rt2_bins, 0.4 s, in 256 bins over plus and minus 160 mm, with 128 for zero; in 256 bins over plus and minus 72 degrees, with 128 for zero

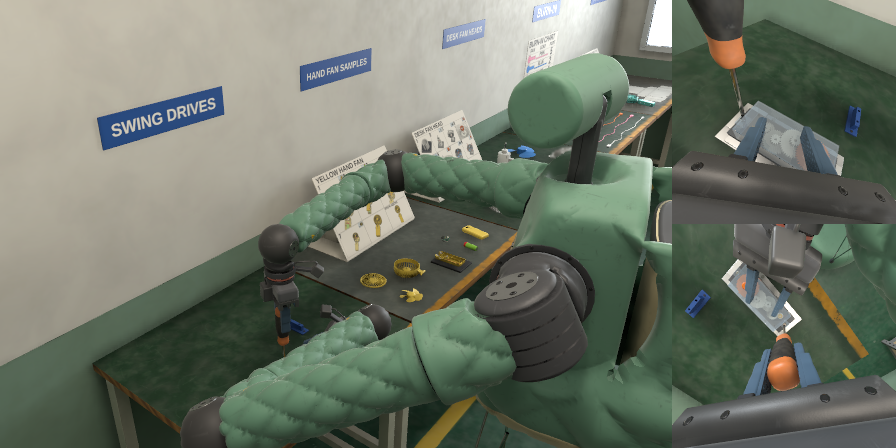R 639 12 187, 0 -1 -100, -75 66 -1, 29. L 620 -56 65, 81 11 -57, 14 -99 0, 48. Base. Camera 14 1001 1022, 39 -80 -45, -90 -44 0

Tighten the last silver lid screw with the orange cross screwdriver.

0 128 128 122 128 128 113 254 128 128 128 128 128 128 143 128 128 128
